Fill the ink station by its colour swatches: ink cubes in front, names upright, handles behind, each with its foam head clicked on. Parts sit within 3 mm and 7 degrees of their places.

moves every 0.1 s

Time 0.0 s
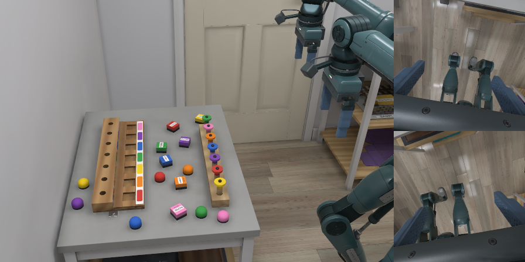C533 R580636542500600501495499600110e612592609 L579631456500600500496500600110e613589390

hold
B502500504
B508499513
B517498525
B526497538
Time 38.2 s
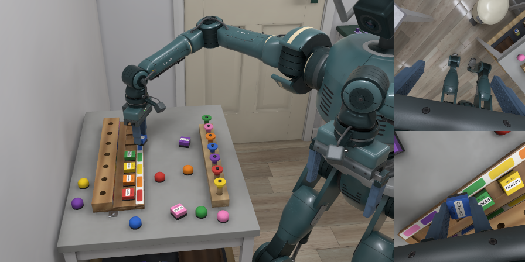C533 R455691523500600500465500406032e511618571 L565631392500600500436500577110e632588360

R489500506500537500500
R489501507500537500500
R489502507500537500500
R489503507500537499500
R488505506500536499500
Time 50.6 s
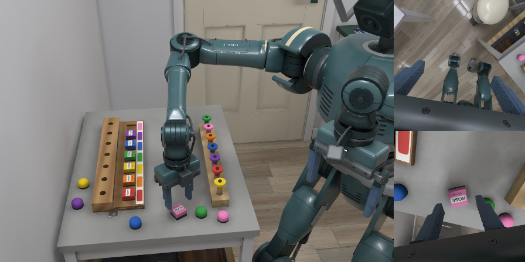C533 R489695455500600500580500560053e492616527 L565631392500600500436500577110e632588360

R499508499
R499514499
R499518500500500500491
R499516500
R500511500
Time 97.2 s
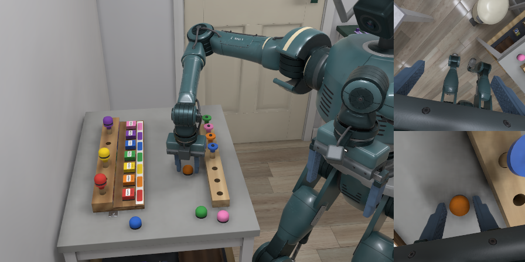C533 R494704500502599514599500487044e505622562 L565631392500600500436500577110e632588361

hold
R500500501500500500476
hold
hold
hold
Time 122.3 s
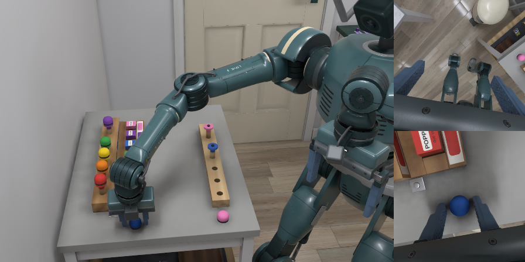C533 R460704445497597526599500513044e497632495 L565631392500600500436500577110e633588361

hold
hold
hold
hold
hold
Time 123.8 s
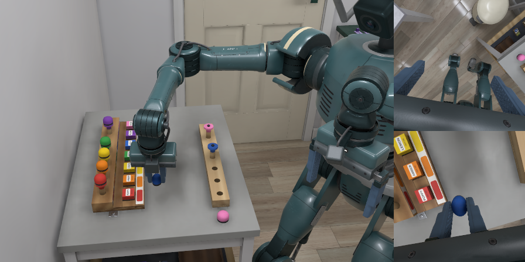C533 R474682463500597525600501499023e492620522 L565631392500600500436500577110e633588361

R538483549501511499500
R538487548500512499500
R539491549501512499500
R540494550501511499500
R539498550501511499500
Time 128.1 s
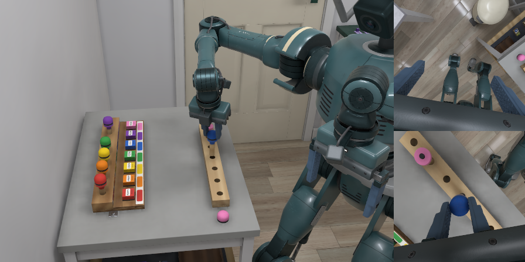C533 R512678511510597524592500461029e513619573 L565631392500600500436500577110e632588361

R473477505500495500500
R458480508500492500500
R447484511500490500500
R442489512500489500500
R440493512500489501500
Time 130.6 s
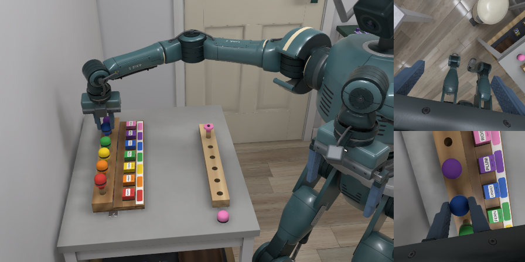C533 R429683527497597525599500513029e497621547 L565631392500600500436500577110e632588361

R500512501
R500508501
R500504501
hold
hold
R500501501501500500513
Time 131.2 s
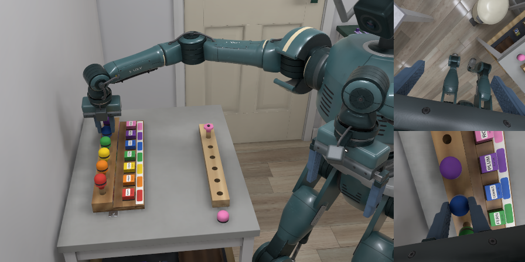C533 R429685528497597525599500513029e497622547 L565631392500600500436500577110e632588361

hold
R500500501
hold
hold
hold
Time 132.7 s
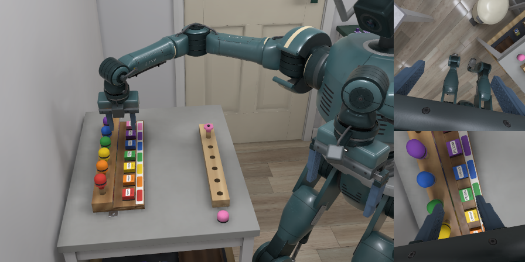C533 R447674512498597526600500508053e500618553 L565631392500600500436500577110e632588360

R546499461500504499500e498500498
R546500461500504499500e496500493
R547501461500504499500e494501489
R547502461500504499500e493501484
R546504461501504499500e491501480
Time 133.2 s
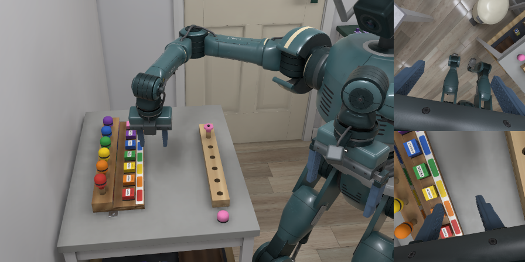C533 R473674491500597526600500500053e498618549 L565631392500600500436500577110e632588361

R546506460500504499500
R545507461500504500500
R546508461500504500500
R546510461500504499500
R545512461500504499500
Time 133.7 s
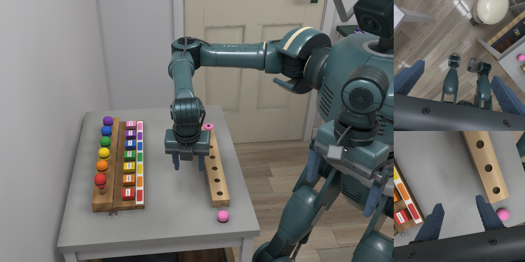C533 R498679469502597526600500493053e493621532 L565631392500600500436500577110e632588361

R543515463500504500500
R542519465500504500500e499509458
R537524469500503500500
R530527474500503500500
R518525484
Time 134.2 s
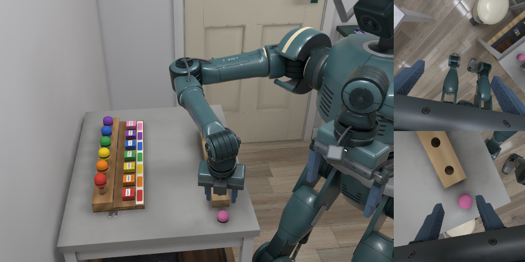C533 R518691452503596527599501487053e493627510 L565631392500600500436500577110e632588361

R506519494
R501511499
hold
hold
hold
R500503499
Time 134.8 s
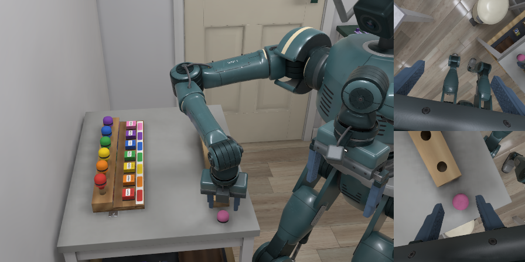C533 R519695451503597526599500487053e494630508 L565631392500600500436500577110e632588361

R500508499
R500515499
R500520500500500499490
R500517500
R500511500
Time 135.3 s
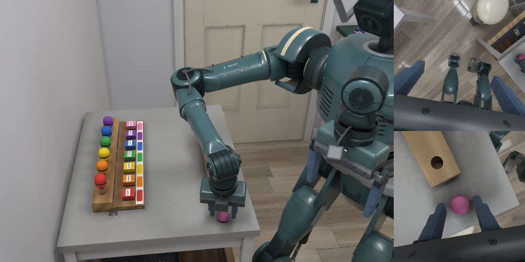C533 R519703451504596526599500487043e495634507 L565631392500600500436500577110e633588361

R500505500
hold
hold
R500500500500500501477
hold
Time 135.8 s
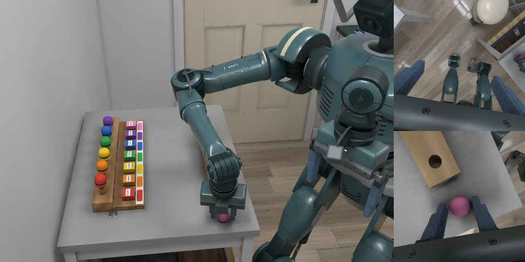C533 R519704451503597526599500487041e495634507 L565631392500600500436500577110e632588361

hold
hold
hold
hold
hold
hold
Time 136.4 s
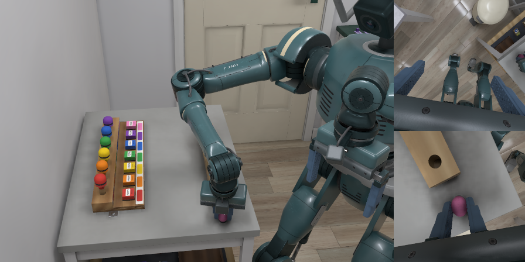C533 R519704451503597526599500487023e495634507 L565631392500600500436500577110e632588361

R500492500
R500481503
R499468514500501500500
R498461528500503499500
R496462541500504499500
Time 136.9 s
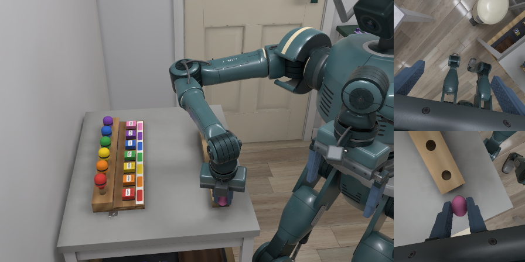C533 R518691457504597525599500485024e493628515 L565631392500600500436500577110e632588361

R495468552500504500500
R495474558501505500500
R495480561501505500500
R494485562501505500500
R494488563501505499500
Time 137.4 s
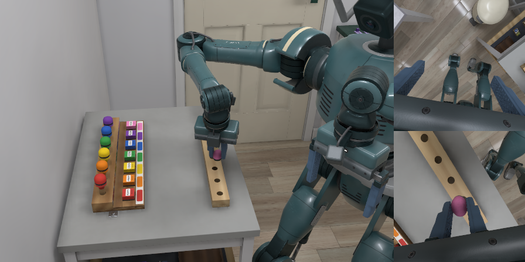C533 R515677488506597524597500476024e498621549 L565631392500600500436500577110e633588361

R495492564501506499500
R495495564501506500500
R494498563500505500500
R494501563500505500500
R495506558501505500500e558497540 Le499500500
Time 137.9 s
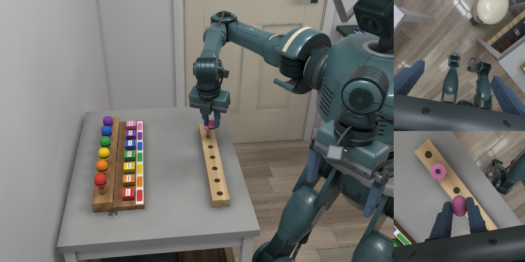C533 R512675524509597524594500466024e526617583 L565631392500600500436500577110e633588361

R495511551501504500500e550499528
R496514533500503500500
R498515515
R499509504
hold
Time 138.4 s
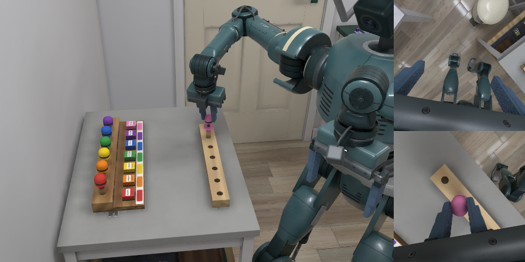C533 R510681539510597524592500462025e541616591 L565632392500600500436500577110e632588360

R500500500
hold
hold
R499502499
R499505498
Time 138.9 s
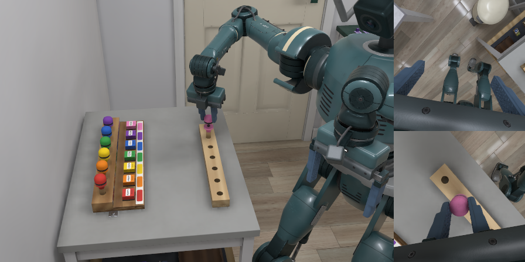C533 R510681539510597524592500462029e541616591 L565631392500600500436500577110e632588360

R499508499
R499509499
R500508500
R500506500
hold
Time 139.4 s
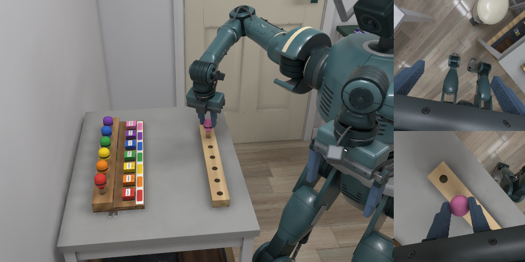C533 R510685539510597524592500462029e539616591 L565631392500600500436500577110e632588360

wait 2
R500503500
R500505500
R500507500
R500508500
hold
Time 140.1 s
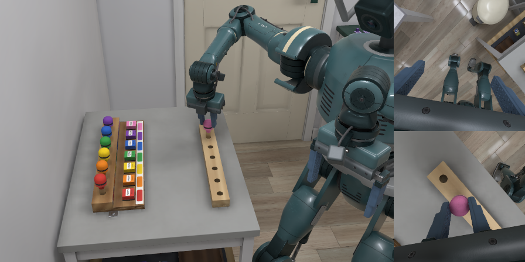C533 R510686539510596524592500462029e538616590 L566631392500600500436500577110e632588360

R500507500
R501502500
R501496501
R501490501
R500487500
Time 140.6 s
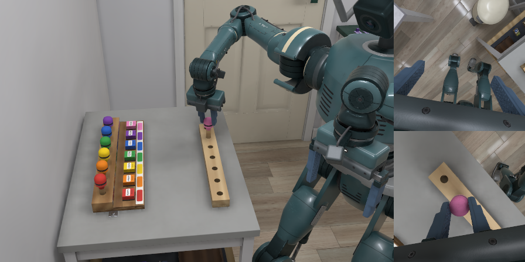C533 R510684539510597524592500462030e540616591 L565632392500600500436500577110e632589360

R500492500
hold
hold
hold
R500492500e501504500
R498484500
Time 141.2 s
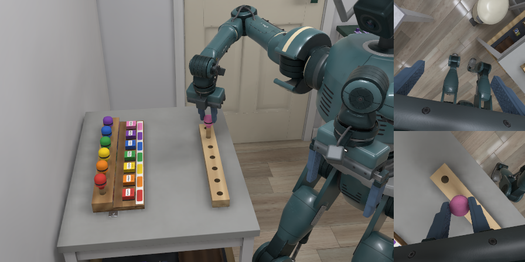C533 R510681539510597524592500462030e540616591 L565631392500600500436500577110e632588360

R487478503500497500500
R472476506500493500500
R457480509500488500500
R446485512500485500500
R441489513500484500500
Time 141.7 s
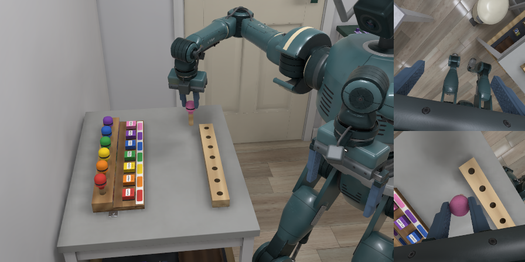C533 R492669543507597525597499477030e535617589 L565631392500600500436500577110e632588360

R440493513500484501500
R438496513500484502500
R438498514500484502500
R438499514500483501500
R439502514500483501500
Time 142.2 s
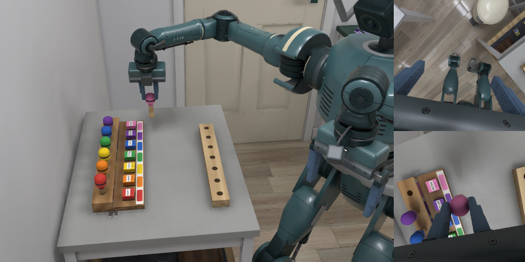C533 R459667550499597525600499507030e521617580 L565631392500600500436500577110e632588360

R438505513501484502500
R438507513501484502500
R443511512500485502500
R452515511500487502500e475502469
R469517507501492501500e484501477
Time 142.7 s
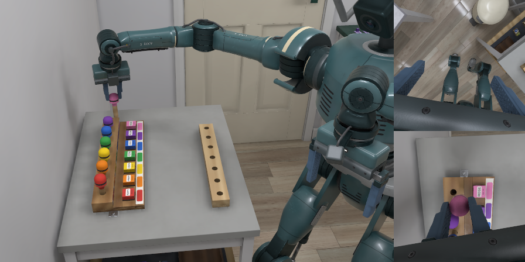C533 R428672557492597523594499534030e506619563 L565631392500600500436500577110e632588360

R485515503501496501500
R495509502
hold
R500501500
hold
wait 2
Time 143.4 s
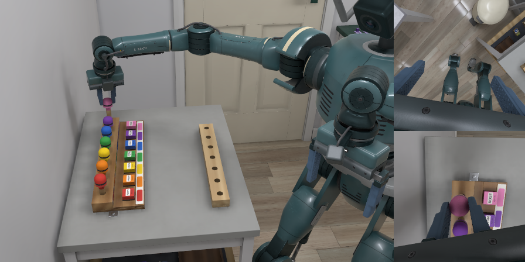C533 R425676558491597524593500538030e504620560 L565631392500600500436500577110e632588360

R501502499
R502506499
R502510500
R500513500
R499514500
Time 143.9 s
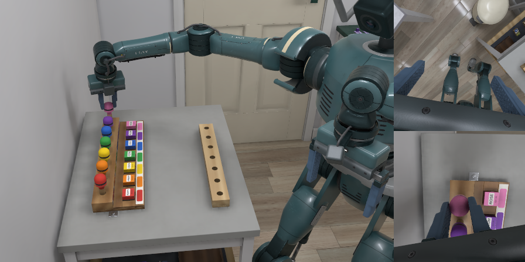C533 R425681557491597524593500538030e504621560 L565631392500600500436500577110e632589360

R500514501
R500511501
R500508501
R500504501
R500502501
hold
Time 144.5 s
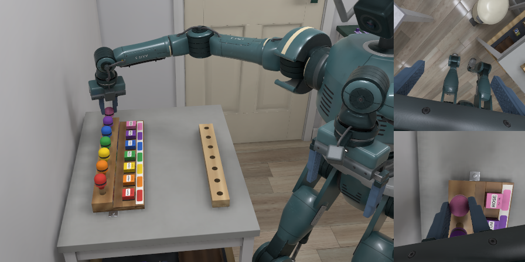C533 R425685557490597524593500538030e504622560 L565631392500600500436500577110e632588360

hold
R500501501500500500513
hold
hold
R500499500
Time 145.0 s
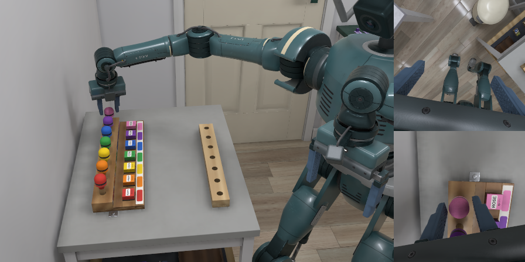C533 R425686558490597524593500538043e504622560 L565631392500600500436500577110e632589360

hold
hold
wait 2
R500493500
R501484499500500500537
R503471497
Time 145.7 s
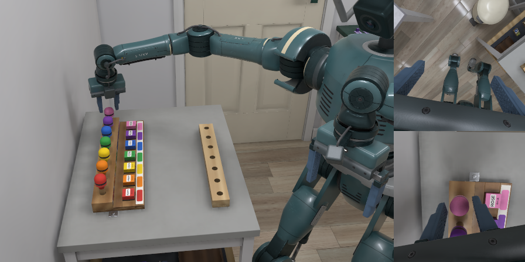C533 R425682558490597524593500538043e504622561 L565631392500600500436500577110e632589360

R508461493
R518457484
R528459476
R535467469
R538476465501500499500
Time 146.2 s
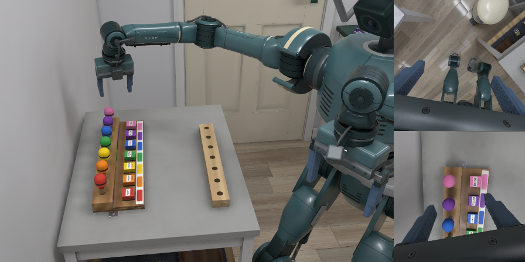C533 R436661547490597523593501538080e509617568 L565631392500600500436500577110e632589360

R539485464
R536493467
R526501477
R515506486
R507506493
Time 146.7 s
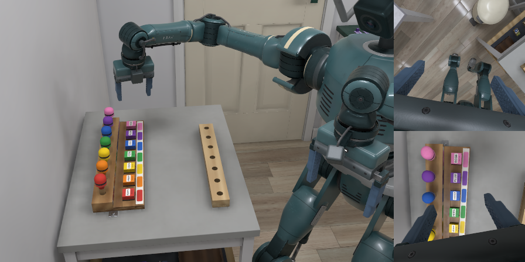C533 R452657533490596524593500538080e512617571 L565631392500600500436500577110e632589360

hold
hold
hold
hold
hold
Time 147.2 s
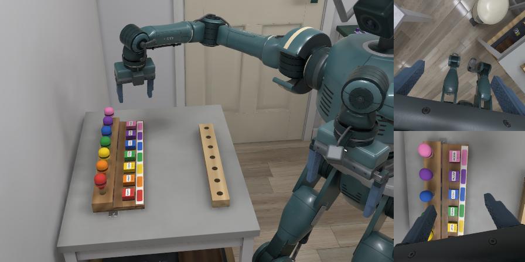C533 R453658532490597524593500538080e512617571 L565631392500600500436500577110e632589360

hold
hold
hold
hold
hold
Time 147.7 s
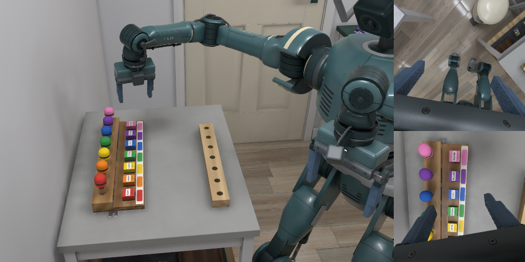C533 R453658532490597524593500538080e512617571 L565631392500600500436500577110e632589360

done
